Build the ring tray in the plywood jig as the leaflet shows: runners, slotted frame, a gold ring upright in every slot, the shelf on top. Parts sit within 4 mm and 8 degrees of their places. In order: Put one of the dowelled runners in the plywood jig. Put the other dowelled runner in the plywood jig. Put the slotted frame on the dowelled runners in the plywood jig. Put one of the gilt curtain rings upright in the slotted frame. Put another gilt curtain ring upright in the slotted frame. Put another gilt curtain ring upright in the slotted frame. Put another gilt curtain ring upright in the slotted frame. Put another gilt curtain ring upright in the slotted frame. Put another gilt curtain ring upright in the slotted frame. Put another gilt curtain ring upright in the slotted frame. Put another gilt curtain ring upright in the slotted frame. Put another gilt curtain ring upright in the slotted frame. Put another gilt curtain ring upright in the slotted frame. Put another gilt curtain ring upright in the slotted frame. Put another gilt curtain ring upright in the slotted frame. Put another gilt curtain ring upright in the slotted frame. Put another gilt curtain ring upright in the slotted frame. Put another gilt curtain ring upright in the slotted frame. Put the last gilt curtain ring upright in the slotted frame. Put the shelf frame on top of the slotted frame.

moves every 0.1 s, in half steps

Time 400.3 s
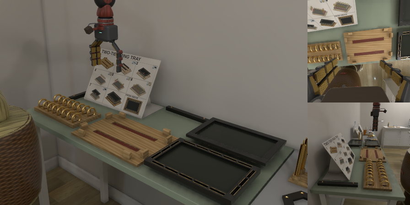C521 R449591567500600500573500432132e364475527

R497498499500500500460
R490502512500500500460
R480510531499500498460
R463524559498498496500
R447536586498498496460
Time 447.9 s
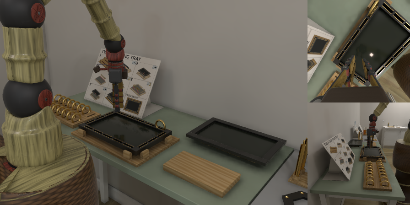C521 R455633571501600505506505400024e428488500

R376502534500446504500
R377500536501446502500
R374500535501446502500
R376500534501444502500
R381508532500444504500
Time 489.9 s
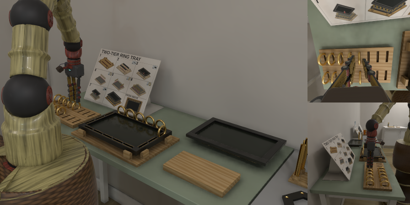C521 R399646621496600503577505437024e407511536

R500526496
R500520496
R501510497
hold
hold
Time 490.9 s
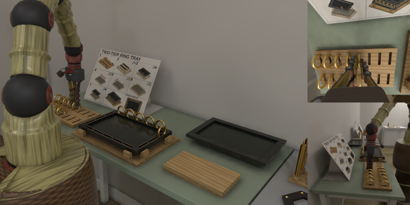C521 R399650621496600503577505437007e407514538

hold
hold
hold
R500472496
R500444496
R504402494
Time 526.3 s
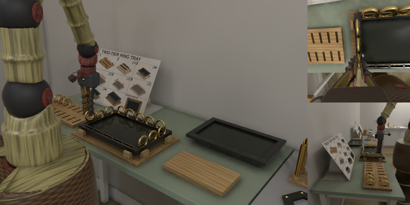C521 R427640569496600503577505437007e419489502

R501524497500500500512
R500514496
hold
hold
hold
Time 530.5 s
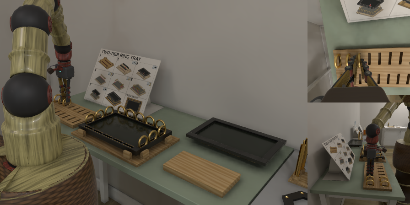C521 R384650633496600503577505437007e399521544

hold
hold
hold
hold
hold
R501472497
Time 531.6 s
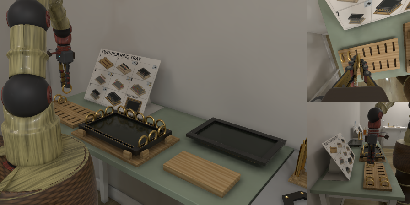C521 R389629628497600505562506422007e401508535

R578474397498540501500
R582488393498538501500
R583498390497536499500
R581498391497536499500
R582498388499536498500
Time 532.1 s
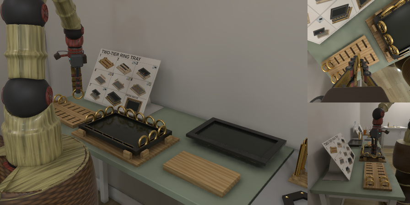C521 R409627601498600506533506406007e410493516

R582496388499536498500
R583496390497536499500
R583498390497536499500
R583498390497534499500
R583498390497534499500
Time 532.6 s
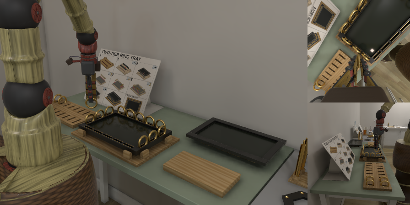C521 R428627576499600506506506400007e417485497

R583496390499536498500
R583498390499536498500
R583498390498536496500
R583498390496536497500
R583498390497536499500
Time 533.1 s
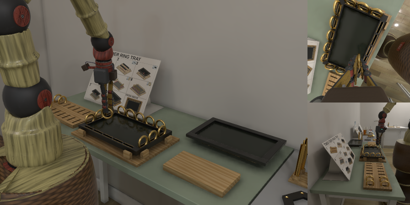C521 R451627546501600506472506404007e421480479

R583498390497536499500
R583498390496536497500
R581502391496536497500
R569516406496534497500
R553534428496530497500
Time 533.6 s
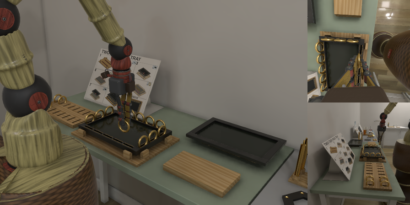C521 R471629521502600505444505417007e423479469

R531546459496522497500
R512548485499514498500
R501530497
R499510498
hold
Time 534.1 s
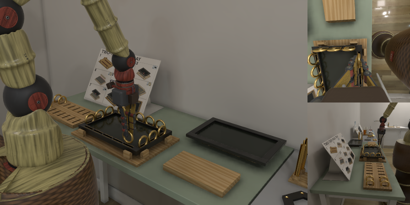C521 R473637518503600504437505423007e429482473

hold
R500510500
R501524502
R500530500
R502524499500500500512
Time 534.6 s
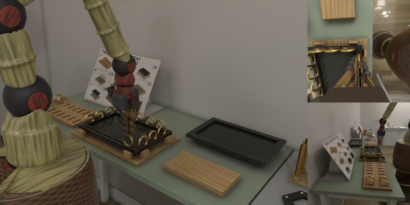C521 R473642518503600504437505422007e432484476

R498514496
hold
hold
R501498497
hold
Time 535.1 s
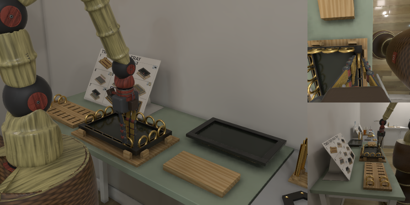C521 R473643518503600504437505423018e433484477

hold
hold
R499496498
hold
hold
R499476498
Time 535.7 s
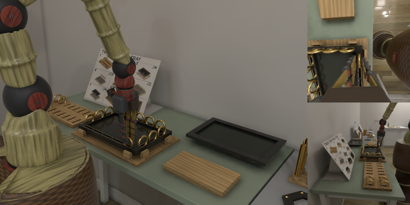C521 R473643518503600504437505423019e433484477

R496454500502498499500
R476440519502492499500
R451448541500482500505
R430468565498472501500
R416488581498466501500
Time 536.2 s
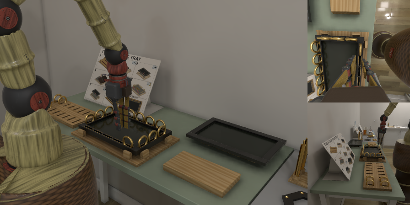C521 R465632526504600504446506416019e424480473

R408500588501464502500
R405502587501464502500
R403500583502464504500
R403500583502462504500
R404500585502462504500
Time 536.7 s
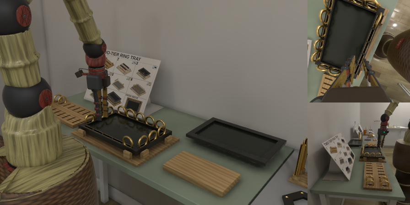C521 R441633548503600504476505403024e419482483

R405500587502464504500
R405500587502464504500
R405500587502464504500
R406498584502464504500
R406498584502462504500
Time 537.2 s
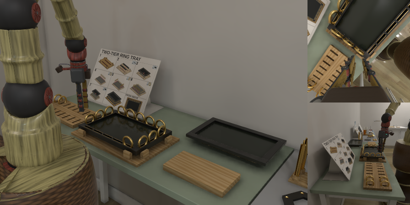C521 R417633571501600504507504400024e413486497

R407500586502462504500
R405500587501464502500
R405500587501464502500
R404500585504462503500
R406500584504462503500
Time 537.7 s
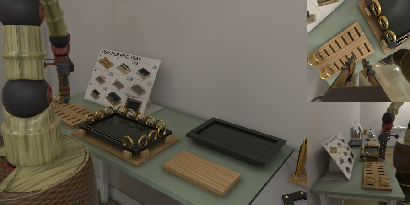C521 R393634593499600504539504408024e404493513

R406500584501464502500
R407498586501464502500
R406502584501464502500
R410506582502462504500
R418514573502464504500
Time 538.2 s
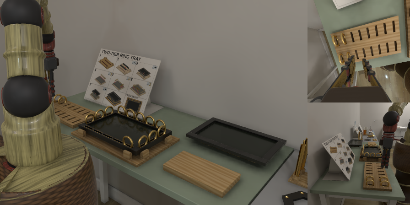C521 R370635615497600503566504425024e393505529

R446526548503470501500
R472536521503480501500
R493524504503490501500
R501508497
hold
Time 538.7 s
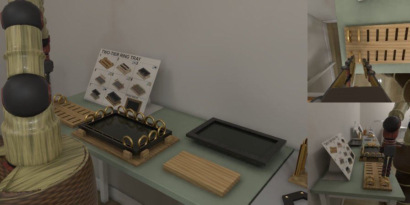C521 R362641622497600503577505437024e388512535

R500498496501500502500
hold
hold
R501510497
R501522497
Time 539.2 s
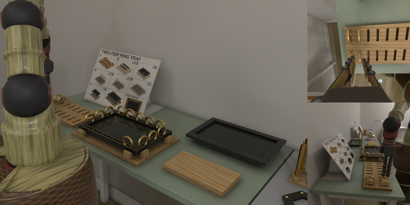C521 R362642622496600503577505437024e389513535

R503534496
R501532497500500500492
R501528497
R499520498
R501508497
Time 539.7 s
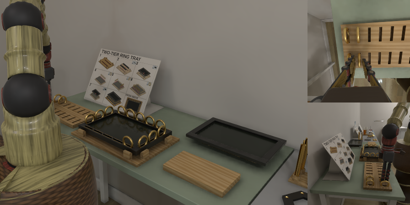C521 R362650622496600503577505437020e388517538

hold
hold
R501496497502500499484
hold
hold
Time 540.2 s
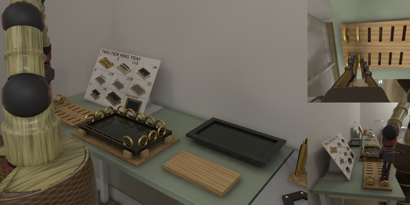C521 R363651622496600504577505437008e388517538

hold
hold
hold
hold
hold
R498474496
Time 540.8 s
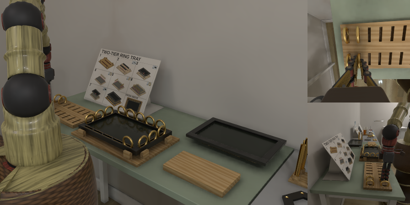C521 R362651622496600504577505437007e388517538

R500446496500504500500
R503408496500516500500
R510390488498528501500
R534402465500538500500
R562432437500542500500
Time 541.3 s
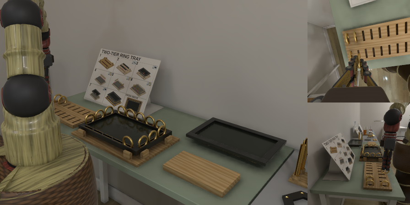C521 R365631620497600505565506424007e391505529

R583466417498540501500
R591484411497536499500
R595498409497536499500
R593500410497536499500
R592498408497536499500
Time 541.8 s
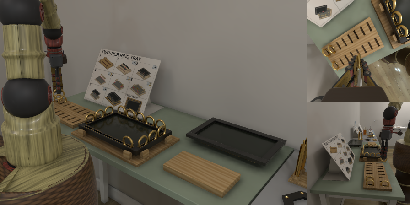C521 R388627598497600506536506407007e402492512

R594496407499536498500
R594498407499536498500
R594498407499534498500
R594498407497534499500
R594498407497536499500
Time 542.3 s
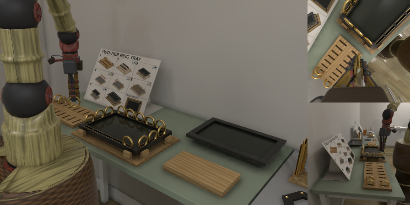C521 R412627575499600506506506400007e411484495

R595498409498536496500
R594498407498536496500
R594498407498536496500
R594498407497536499500
R595498409497534499500
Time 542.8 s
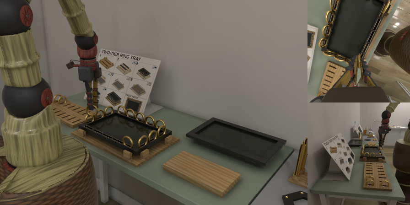C521 R435627552500600506474506404007e417480480

R595498409498536496500
R595498409498536496500
R591502411498536496500
R578518424496534497500
R557536444496530497500
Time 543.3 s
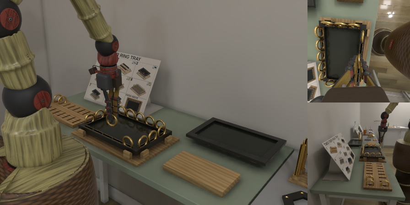C521 R458628531502600506446506416007e421479471

R531546468496522497500
R512546487499512498500
R500530496
hold
hold
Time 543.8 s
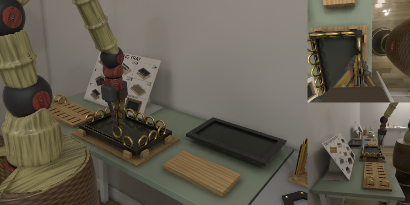C521 R462637527503600504437505422007e425482476

hold
R503510496500502500500
R503524496
R501532497
R501524497502500499512
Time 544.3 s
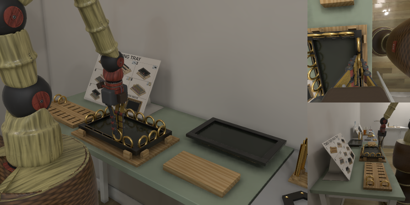C521 R462640527503600504436505423007e428483479

R498514496
hold
hold
hold
R501498497
